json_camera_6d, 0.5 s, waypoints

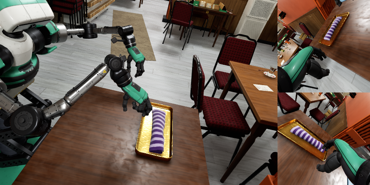R -15 71 813, -17 82 55, 98 21 -1, 60, tips 15 9 124, 24 84 125, 7 84 125, -10 40 66, -21 39 60. L -30 -109 1118, -17 81 56, -76 -47 45, 41, tips 15 -19 124, 24 -75 126, 6 -75 125, -10 -40 66, -21 -39 59. Base. Camera 1464, 17 -81 -56
{"right": {"position": [-0.015, 0.071, 0.813], "rotation": [0.119, -0.534, 0.837, 0.979, 0.206, -0.007], "gripper": 0.060, "thumb": [0.015, 0.009, 0.124], "index": [0.024, 0.084, 0.125], "middle": [0.007, 0.084, 0.125], "ring": [-0.010, 0.040, 0.066], "little": [-0.021, 0.039, 0.060]}, "left": {"position": [-0.030, -0.109, 1.118], "rotation": [-0.630, 0.350, -0.694, -0.759, -0.469, 0.452], "gripper": 0.041, "thumb": [0.015, -0.019, 0.124], "index": [0.024, -0.075, 0.126], "middle": [0.006, -0.075, 0.125], "ring": [-0.010, -0.040, 0.066], "little": [-0.021, -0.039, 0.059]}, "base": [0.000, 0.000, 0.000]}

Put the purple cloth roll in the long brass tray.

{"done": true}
